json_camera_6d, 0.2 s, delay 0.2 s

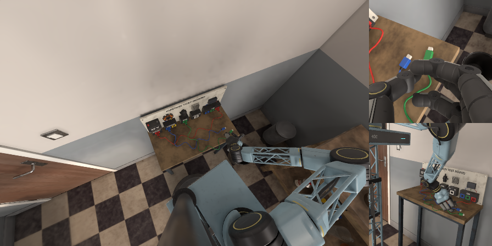R 387 113 1123, 20 -29 93, 78 63 3, 20, tips 0 -29 176, 30 -20 145, 0 15 178, -30 -19 147. Base. Head 56 66. Camera 1132, 0 -41 -91
{"arm": {"position": [0.387, 0.113, 1.123], "rotation": [0.594, -0.722, -0.355, 0.779, 0.626, 0.029], "gripper": 0.020, "thumb": [0.000, -0.029, 0.176], "index": [0.030, -0.020, 0.145], "middle": [0.000, 0.015, 0.178], "ring": [-0.030, -0.019, 0.147]}, "base": [0.000, 0.000, 0.000], "head": [0.982, 1.153]}

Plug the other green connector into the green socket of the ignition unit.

{"arm": {"position": [0.387, 0.113, 1.123], "rotation": [0.593, -0.723, -0.354, 0.780, 0.625, 0.028], "gripper": 0.027, "thumb": [0.000, -0.055, 0.176], "index": [0.030, -0.007, 0.157], "middle": [0.000, -0.001, 0.171], "ring": [-0.030, -0.027, 0.136]}, "base": [0.000, 0.000, 0.000], "head": [0.982, 1.153]}
